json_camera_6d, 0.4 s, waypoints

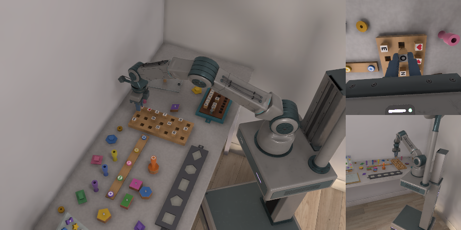R -158 -40 1783, -5 65 76, 33 -71 63, 18. Base. Camera 1413, 5 -66 -75
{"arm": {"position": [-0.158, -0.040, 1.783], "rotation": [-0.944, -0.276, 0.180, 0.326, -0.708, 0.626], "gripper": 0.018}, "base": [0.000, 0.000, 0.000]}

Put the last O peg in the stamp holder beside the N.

{"arm": {"position": [-0.037, -0.081, 1.799], "rotation": [-0.990, 0.075, -0.118, -0.134, -0.752, 0.646], "gripper": 0.000}, "base": [0.000, 0.000, 0.000]}
